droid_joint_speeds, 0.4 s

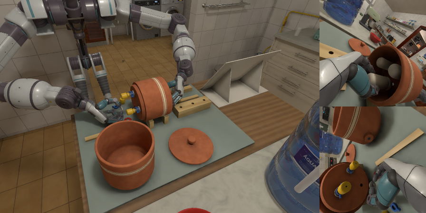R joints 81 44 -77 108 73 -28 114, 683 80 69, -12 99 -12, 71 0 -70, 12, tips 25 35 134, 26 78 135, 8 55 81. L joints 72 73 -67 99 147 -26 1, 703 293 85, -5 -93 -37, -99 0 14, 41, tips 21 -27 153, 30 -88 154, 6 -90 154. Torso joints 462. Base. Camera 1372 -52 656, -68 35 -64, 44 90 2

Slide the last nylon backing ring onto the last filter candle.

[0.00, -0.02, 0.00, -0.01, -0.03, -0.01, 0.02, 1.00, 0.000, 0.000, 0.000, 0.000, 0.000, 0.000, 0.000, 0.000, 0.000, 0.01, -0.01, 0.00, -0.01, -0.01, 0.00, 0.01, 0.78, 0.000, 0.000, 0.000, 0.000, 0.000, 0.000, 0.000, 0.000, 0.000, 0.000, 0.000, 0.000, 0.000]
